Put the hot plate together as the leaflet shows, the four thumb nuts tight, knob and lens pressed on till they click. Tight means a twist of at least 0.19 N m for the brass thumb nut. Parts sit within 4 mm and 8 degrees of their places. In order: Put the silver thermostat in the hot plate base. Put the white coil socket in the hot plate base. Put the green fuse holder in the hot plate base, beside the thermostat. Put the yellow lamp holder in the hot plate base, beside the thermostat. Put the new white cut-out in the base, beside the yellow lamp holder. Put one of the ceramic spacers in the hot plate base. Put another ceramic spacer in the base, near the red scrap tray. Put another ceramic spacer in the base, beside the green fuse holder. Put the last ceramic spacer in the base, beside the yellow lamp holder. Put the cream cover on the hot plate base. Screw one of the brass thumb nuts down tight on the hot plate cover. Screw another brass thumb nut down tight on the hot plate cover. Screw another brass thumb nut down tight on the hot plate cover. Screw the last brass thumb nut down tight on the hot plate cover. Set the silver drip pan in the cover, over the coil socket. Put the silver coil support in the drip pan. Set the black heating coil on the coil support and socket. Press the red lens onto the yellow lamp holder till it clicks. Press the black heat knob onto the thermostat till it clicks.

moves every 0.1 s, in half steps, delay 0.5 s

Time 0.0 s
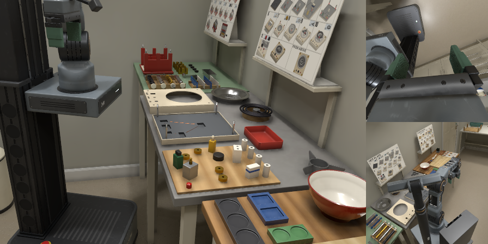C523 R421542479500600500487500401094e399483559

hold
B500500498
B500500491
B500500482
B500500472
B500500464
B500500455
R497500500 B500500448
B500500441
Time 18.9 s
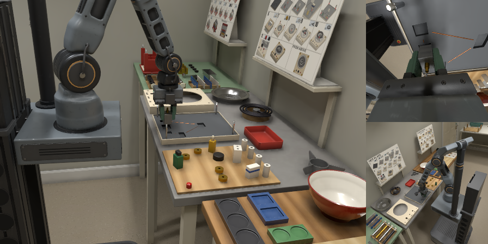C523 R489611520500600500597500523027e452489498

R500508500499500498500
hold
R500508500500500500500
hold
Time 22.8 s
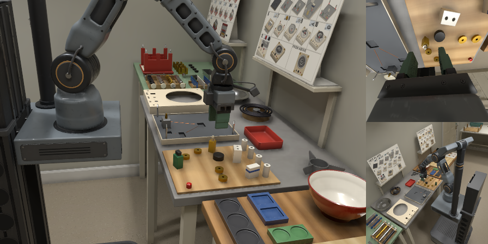C523 R531597478500600500520500402048e466494480

R500512500
hold
hold
hold
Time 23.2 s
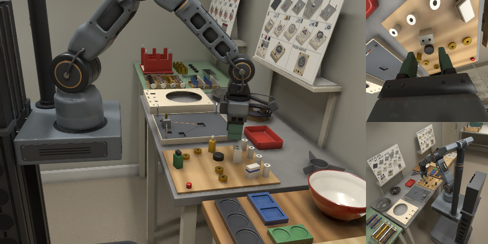C523 R540601469500600500492500400048e475500476

hold
R507512500500498500500
R513526498
R516540499
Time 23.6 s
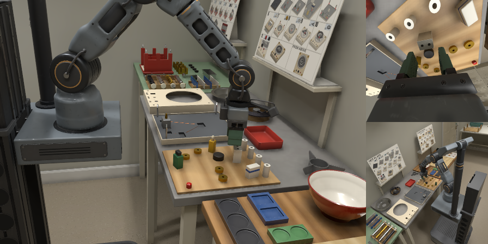C523 R541605469500600500492500400048e476502476

R514546500500498500500
R508540501
R504530499500500500500
R500514500
hold
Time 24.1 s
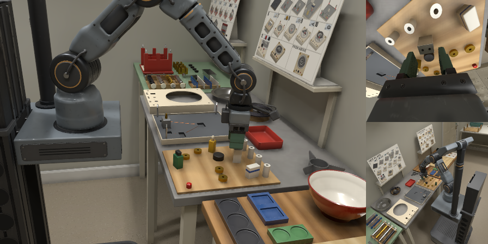C523 R543608469500600500493500400048e478503476

hold
R500500500500500500460
R500500500500500500460
R500500500500500500460
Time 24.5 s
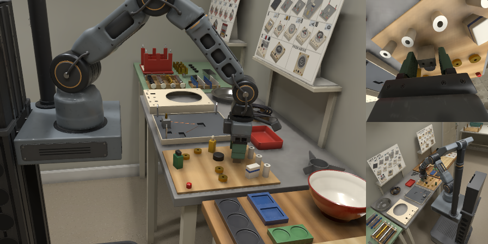C523 R544616469500600500494500400048e483508476

hold
R500500500500500500460
R500500500500500500465
hold
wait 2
